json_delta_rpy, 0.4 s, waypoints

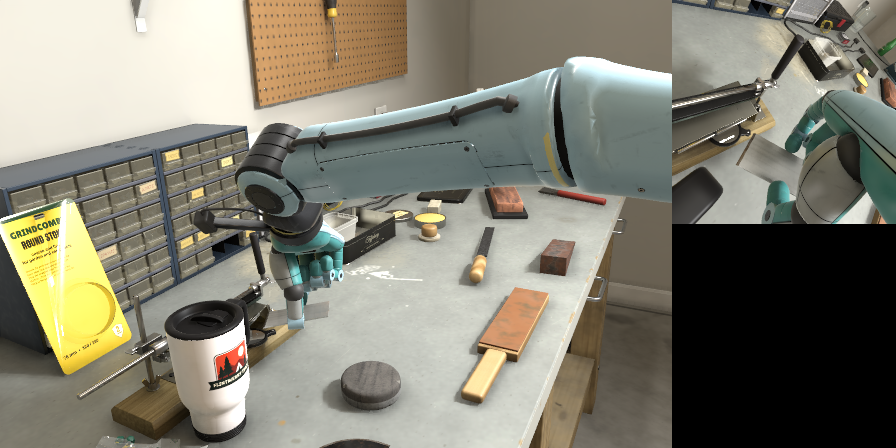R 889 405 74, -4 -3 -100, 96 -27 -3, 23, tips 20 27 129, 20 83 130, 8 54 75, -12 51 67, -26 49 61. Camera 209 499 441, 92 -21 -33, -24 -97 -6

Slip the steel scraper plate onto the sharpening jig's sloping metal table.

{"arm": {"position": {"x": 4.0, "y": 14.4, "z": -3.2}, "rotation": {"roll": 0.0, "pitch": 0.1, "yaw": 0.1}, "grip": 0.07, "thumb": {"thumb_x": 1.1, "thumb_y": 19.2, "thumb_z": -7.3}, "index": {"index_x": 3.0, "index_y": -18.0, "index_z": -7.0}, "middle": {"middle_x": 0.2, "middle_y": -0.8, "middle_z": 0.6}, "ring": {"ring_x": -0.1, "ring_y": 0.3, "ring_z": -0.1}, "little": {"little_x": 0.5, "little_y": 0.0, "little_z": -0.1}}}
